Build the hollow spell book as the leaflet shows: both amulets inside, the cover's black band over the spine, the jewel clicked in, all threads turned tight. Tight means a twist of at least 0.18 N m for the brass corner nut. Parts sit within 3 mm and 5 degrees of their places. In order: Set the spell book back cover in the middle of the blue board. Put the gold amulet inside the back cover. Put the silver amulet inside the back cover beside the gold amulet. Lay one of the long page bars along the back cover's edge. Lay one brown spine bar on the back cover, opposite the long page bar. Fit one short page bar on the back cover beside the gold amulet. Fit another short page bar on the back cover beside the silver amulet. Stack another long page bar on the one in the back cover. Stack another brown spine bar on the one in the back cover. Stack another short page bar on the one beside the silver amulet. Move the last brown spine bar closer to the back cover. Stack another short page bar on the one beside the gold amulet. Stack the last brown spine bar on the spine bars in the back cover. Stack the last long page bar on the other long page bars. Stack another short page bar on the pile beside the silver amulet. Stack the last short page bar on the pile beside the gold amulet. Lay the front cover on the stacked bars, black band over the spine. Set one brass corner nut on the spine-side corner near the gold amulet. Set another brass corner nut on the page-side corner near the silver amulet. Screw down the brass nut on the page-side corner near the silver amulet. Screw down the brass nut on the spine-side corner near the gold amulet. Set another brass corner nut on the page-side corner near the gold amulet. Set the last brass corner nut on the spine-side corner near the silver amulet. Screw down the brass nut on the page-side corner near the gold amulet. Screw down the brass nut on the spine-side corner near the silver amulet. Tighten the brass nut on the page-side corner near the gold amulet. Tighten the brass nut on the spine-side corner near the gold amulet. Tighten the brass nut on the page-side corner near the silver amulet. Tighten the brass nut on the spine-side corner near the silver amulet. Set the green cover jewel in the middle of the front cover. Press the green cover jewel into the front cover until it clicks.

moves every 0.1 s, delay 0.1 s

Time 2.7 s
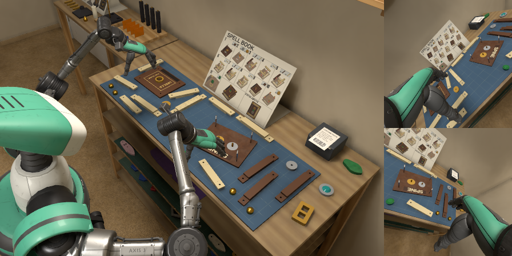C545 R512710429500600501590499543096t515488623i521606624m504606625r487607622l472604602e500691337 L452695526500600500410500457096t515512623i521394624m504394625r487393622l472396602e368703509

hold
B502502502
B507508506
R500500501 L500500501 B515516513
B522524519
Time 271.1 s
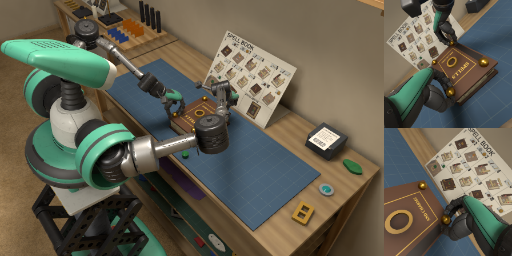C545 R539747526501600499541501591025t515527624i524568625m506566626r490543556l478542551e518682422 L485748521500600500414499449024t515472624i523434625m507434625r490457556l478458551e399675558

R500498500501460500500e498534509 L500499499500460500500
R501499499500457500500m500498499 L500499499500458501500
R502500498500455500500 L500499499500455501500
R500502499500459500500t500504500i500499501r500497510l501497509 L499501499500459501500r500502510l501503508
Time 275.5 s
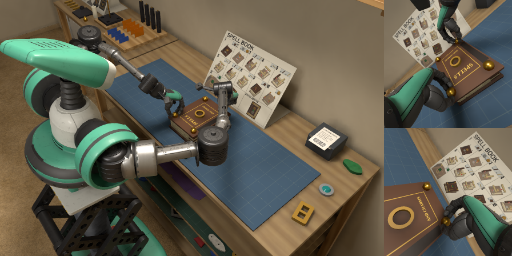C545 R538747527502600499524500597022t516528624i523564624m507565625r490543556l478541551e519692420 L485748522500600500425500434022t515471624i524433625m506435624r490458556l478458551e401682559

R501501500500457500500 L500500500501457501500
R500500500500454500500m500501500 L500501499500454501500i500501499e537502480
R499500500500458500500t499501500i500499501m500498500r500498510l501498509 L500501499500458501500t501500500m501500501r500502510l501503509e532490479
R498500501500468501500t499504499i500502501m500497499l501498508 L500500500500469501500t501496499i500502499r500502509l501503508e523485482
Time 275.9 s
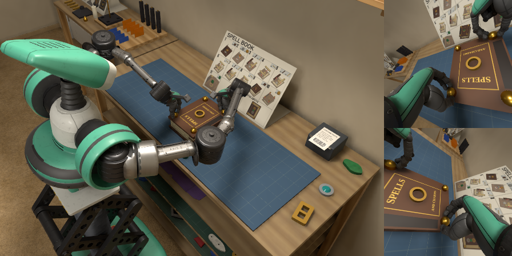C545 R539747526502600500461501592023t516527624i523564624m507565625r490543556l478541551e516698429 L485748521500600499479499402023t514472624i524435625m506434624r490458556l478458551e416683551

R498500500500484501500t500509498i500499500m500495498r500499506l501499505 L500499500500485500500t501491498i499504499m500503499r500500505l501501504
R498500500500502500500t500513497i500498499m499495498r500500497l500500498 L499499500500502500500t502488497i499505499m500504498r500499498l500499498e500494499
R499500500499519499500r500500497l501500497 L499500500500519500500l501500497e489493507
R499500500499535500500t500510498r500500497 L499500501500535501500i499505499r499500497l501500498
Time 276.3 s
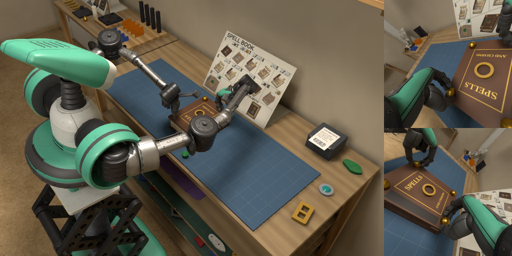C545 R539748527501600501438499578021t516527624i523564625m507563625r490541565l479539558e512698438 L485748521499600499506499400020t514471624i524435624m506435624r490460564l479461557e422679547

R499500500500543500500t501508499m500496499r500500497l501501498e517492458 L499499501500544501500r499500497l500499498
R499500500500544500500l500500498 L499500501500544500500t500492498m500501500l500500498
R499499500500543500500t501509498m500494498r500500497l500500498 L500500501499542500500t499491498m500502500r500499497l500500498
R499500501500542500500t501509497i499497499m500493497r500501497l500500498 L500500501499542500500l500499498
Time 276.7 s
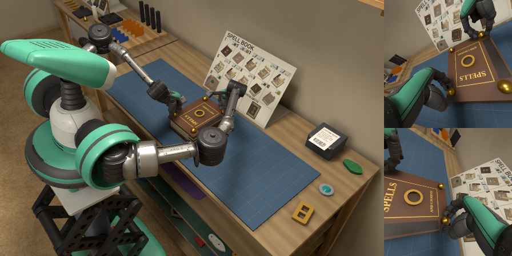C545 R539747527502600500492501600020t515529625i523564625m506564625r490540560l479540554e518695423 L485748521498600500450499414020t516470624i523435625m506436624r490459560l479460554e410676554

R498500501500542500500t502510497l500501498e501494498 L499500500499542499500t499490498i500506499r500499498l500499498
R498499501500543500500e498506505 L499500500499543499500r500499498
R499499501500546500500m500492497r499501499l500501499 L499500500500546500500
R499499501500548500500l500501499 L499500500500548500500m500503499r500499499l500499499
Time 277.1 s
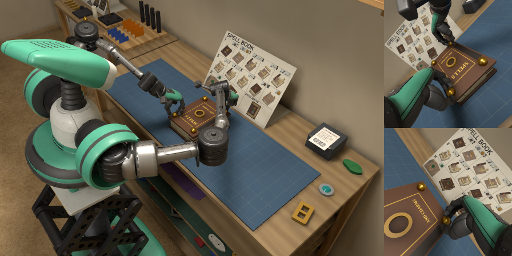C545 R539747527501600499551500586019t515530624i523564624m506564625r491541557l479541552e519693421 L485748522499600500409499459019t515469624i524435625m506435625r490458557l478459552e395677560

R499499500500545499500 L499500500499544500500
R499499500499540499500r500501499 L500500500498540500500
R499499500499538500500e486498534 L500500500499538499500
R499499500499539500500 L501500499499538499500
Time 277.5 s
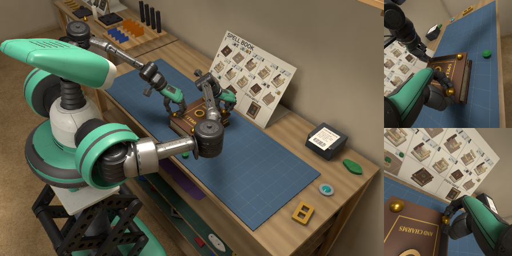C545 R539747527501600500593499538019t516530624i523564624m506564625r490542556l478541551e515693431 L485748522498600501403498523019t514469624i524435625m507435625r490458556l478458551e387678561

R499499500499539500500t501509498 L500500499499538500500t501492497e507528502
R499499500499534500500t500504499i500498500m500496499 L500499499499534500500t501496499i499503499m500502499
R498499500499526500500t500499500i500501500m500501500 L500500499499526499500t500499500i500499500m500499500
R498499499499511500500 L500499499500511499500t500501500i500498500
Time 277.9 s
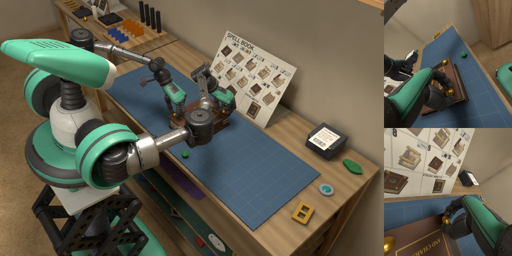C545 R539748527500600500599500485020t515529624i523564625m506564625r490543556l478542551e508694445 L485748522499600500428499569020t514470624i524436625m506435625r490458556l478458551e390687562

R498499499499495501500t501499500i500502500m500501500 L499500499500494500500i500498500m500497500
R499499499499480501500e512495482 L499500499501479500500t500501500i500498500
R499500500500468500500t500499500 L500500500501468500500m500498500
R499500499500462500500 L500499500500462500500m500500501
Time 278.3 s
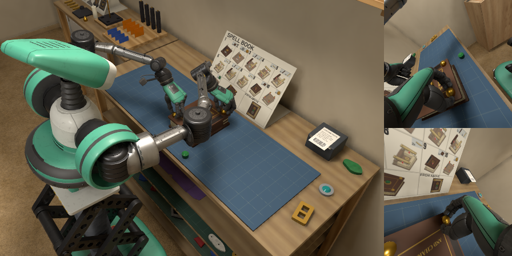C545 R539747527500600499599500488024t516528624i523566625m506566626r490543556l478542551e509694444 L485748522500600501425499566024t514472624i524434625m507433625r490458556l478458551e389687562

R499500499500461500500m500499499 L500499499500461500500t500501500m500501500r500501502l500501502
R500499500500461500500i500499500e514498468 L500499499500461500500t501501500m500501500r500501504l500501503
R500500500500460501500 L500500500500459500500l501502506e507499499
R500500500500456501500 L500499500501455500500r500501506
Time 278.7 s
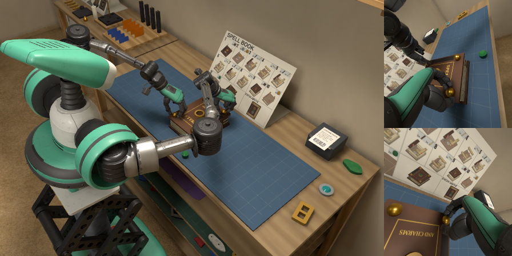C545 R539747527501600499593499537024t516527624i523566625m506566626r490543556l478542551e516693430 L485748521499600501403499523025t514473624i524433625m506433625r490458557l478459552e387681562

R500500499501453501500i500499500 L500500500501452500500l501501504
R500499499501454501500e504504482 L501499500501453499500r500501503e532499493
R501499499501456500500 L501499500501455499500
R501499500501457500500 L500499500501456500500r500500501l500500501e538499488
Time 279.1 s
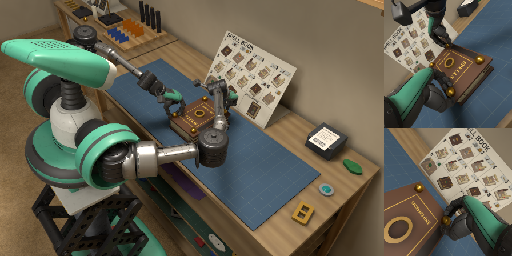C545 R539748527501600499543500590023t516527624i523565625m506566625r490543556l478542551e519695420 L485748522499600500413499451026t515473624i524433625m507433625r490460564l479461558e396682560

R500501500500457501500 L499501500500456501500r500500502l500500501
R500501500500456501500 L500500500500455501500l500500501e540505482
R500501500500454500500 L500500500500454501500e538504480
R500500500500456500500t499500500i501498500m500497500r500498510l501498509 L500500499500457501500t500496500i500504500m500503500e535495478
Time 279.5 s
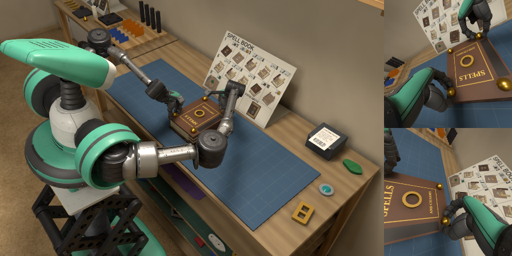C545 R539748527501600500481500598023t516527624i523565625m506566625r490543556l478542551e517699425 L485748522500600500460499408026t515473624i524433625m507433625r490460566l479461559e412683554

R499499500501466500500t500504499i501500500m500499499l501498508 L499500499500467501500t501497499i499501500m500501500e526487481
R498500500501478500500t500508498i500499500m500497499r500499506l500499505 L499500499500478501500t501492498i499503499m500503499r500500498l500500499e516489487
R499499500500490499500t500512497i499497499m500496498r500500497l500500498 Lt501489497i499504499m500504499r500500497l501500497
Rr500500497 L500499500500497500500
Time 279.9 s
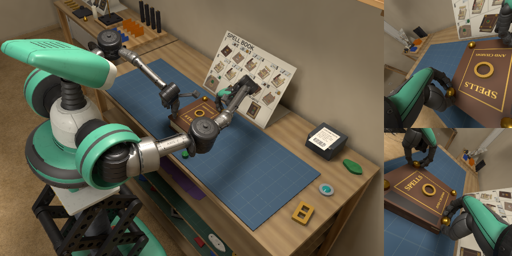C545 R538748526500600501436499577022t516527624i524564625m506564624r490541565l479539558e511699440 L485748521499600499508499400022t515471624i523434625m506435625r490460565l478461559e422680547

Rm500495499r500500497l501501498 Li499505499m500504499r500500497l501499497
Rr500500497l501501498 Lt502490498i499505499r500500497
R500499500500502500500l501501498 L500499500500503500500l500500498
R500499500500509500500m500495498r500501497l500500498 L499499500500509500500m499505498r500500497l500500498
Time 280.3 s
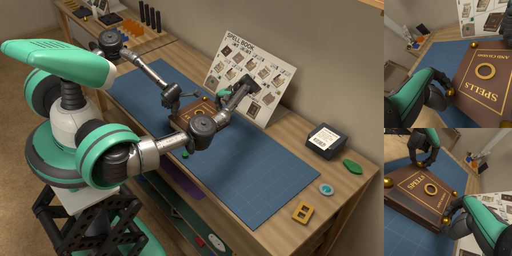C545 R538748526501600501434500575020t516529624i523563624m506564625r490541561l479540555e510699442 L485748521499600499511499401020t515470624i523435625m507435625r490460561l479460555e423680546

R500499500499519500500 L499500501500519500500i500506498l500500498
R500499500500532500500i500497500m499494498r500501498l500500498 L500500501500532500500e481490511
R500499500500542499500 L500500500500542500500t500490497m500503499r500499498l500499498
R499499499500545500500 L500499500500545500500
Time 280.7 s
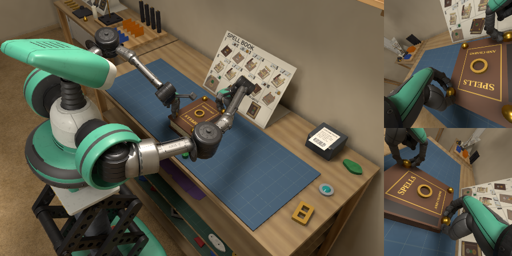C545 R539748527501600500457501590020t515529624i524563625m506564625r490541558l479540553e515700431 L485748521499600499483499401019t516470624i524435625m506437624r490460559l479460553e418678549

R499500500501544500500i499497499r499501499l500501499e509485475 L499500500500544500500e464495517
R499500500500544500500 L499500500500543500500r499499499l500499499
R499500499500544500500e501500496 L499499499500543500500
R499500500500545500500e498511505 L499500499500544500500
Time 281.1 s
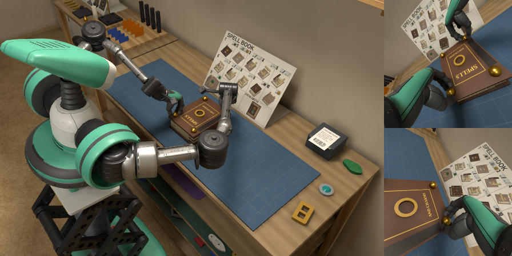C545 R539748527502600499521500598019t515530624i523562625m506565625r490542557l478541551e519695420 L485748522499600501427499432019t516469624i524435625m506436625r490459557l478459551e403675557

R500500500500547500500 L499500499499547500500t499491498r500498499
R500500499500548500500 L499500499499548500500e473496505
R500499499499544500500 L499500500499543500500
R500499499499540500500t502508499m500492497r500501499 L499500500500538500500m500505498
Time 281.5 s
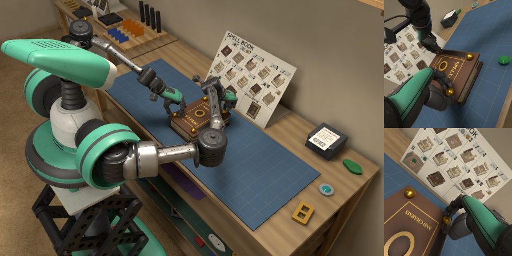C545 R539748527501600499577500563019t515530623i523563625m506565626r490542556l478541551e517697425 L485748522499600501400499493019t515469624i524435625m506435625r490457556l478458551e390676560

R499500500499537500500 L500500500500536499500
R499500500499536500500 L500500500499536499500e501521503
R499499500499536500500e483496534 L500500500499537500500e504534504
R498499500499534500500t500505498i500498499m500495498 L500500499500534500500t500494498i499503499m500503499e509536502
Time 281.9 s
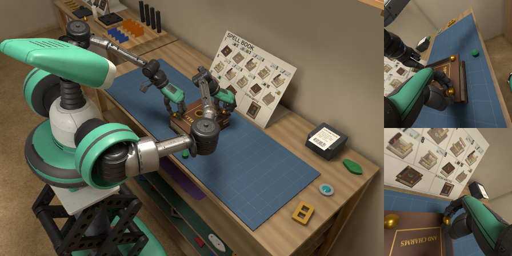C545 R539748526500600499599500513019t516530624i523563625m506565626r490543556l478542551e512697437 L485748522500600502411499546019t515469624i524436625m506435625r490457556l478458551e388679561

R498499500499527500500t500501500i500499500m500499500 L500499499500527500500t500499500i500501500m500501500
R498499499499516500500t500499500i500501500m500501500 L499499499500516500500t500501500i500499500m500499500
R498499499499500500500t500498500i500502500m500501500 L499499499500500499500t500501500i500498500m500498500
R498500499500484500500t500498500i500502500m500501499 L499500499500484500500t500501500m500498500
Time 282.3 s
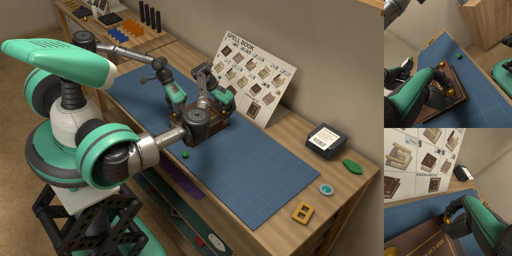C545 R539748527500600498597500475021t515530624i524563625m506567626r490543556l478542551e506696448 L485748522500600501435500576021t515471624i524435625m506435625r490457556l478458551e391689562

R499500498500471501500t500498500 L500500500500470500500
R499500498500463501500e521497466 L500500500500463500500
R499500499500461501500 L500499499500461499500i500501500
R499500500500461501500 L500499498500461500500m500501500
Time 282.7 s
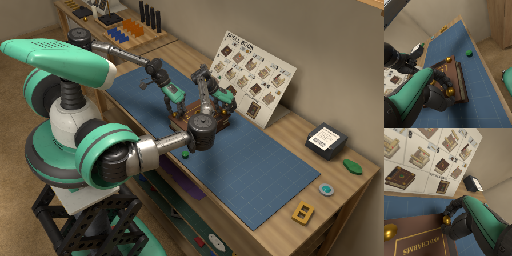C545 R539748526500600498599500512024t515528624i524566625m506568625r490543556l478542551e512696438 L485748522500600501412499547024t515472624i524433625m506433625r490457556l478458551e387685562

R500500500500460501500 L500500499500460500500t500501500r500501501l500500501
R500499500501457501500e511500469 L501499500500456500500
R500500499501454501500r500499502l500499502 L501499500500452500500r500500501
R500499499501453501500t500499500i500501500r500497503l500499504 L501499500501452499500
